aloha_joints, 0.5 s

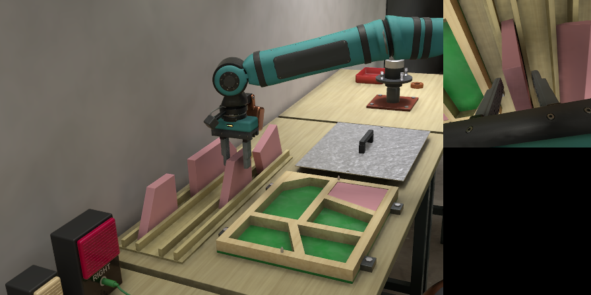R joints -16 11 91 0 78 111, 736 189 93, 0 0 -100, 100 -10 0, 47. Base. Camera 220 1420 646, 38 -85 -36, -92 -39 -6
[-0.272, 0.184, 1.596, 0.000, 1.362, 1.942, 0.43, 0.000, 0.000, 0.000]

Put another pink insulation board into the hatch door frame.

[-0.273, 0.187, 1.594, -0.001, 1.364, 1.943, 0.17, 0.000, 0.000, 0.000]
